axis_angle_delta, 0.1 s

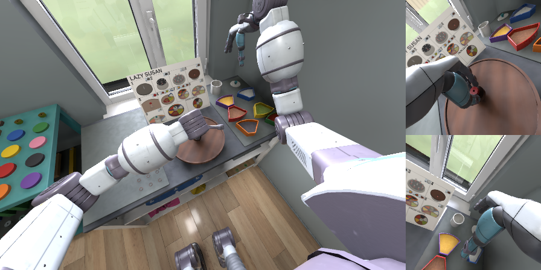R 808 -438 323, -1 0 -100, 100 0 -1, 119, tips 21 -14 152, 30 130 154, 6 130 155. L 585 -142 91, 1 2 -100, -98 20 0, 21, tips 21 -33 154, 34 -76 154, 9 -73 155. Base. Head -22 56. Camera 202 -27 673, 51 -20 -83, -37 -93 0

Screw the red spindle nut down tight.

right position: 0.0 0.1 0.0; rotation: -0.98 0.21 0.04 0.1; thumb: 0.0 0.0 0.0
left position: 0.0 0.0 0.0; rotation: -0.02 0.03 -1.00 28.7; gripper: 0.5; thumb: 0.0 -0.8 -0.2; index: 0.0 0.3 0.0; middle: 0.0 0.1 -0.1
base: 0.0 0.0 0.0
head: 0.2 0.0
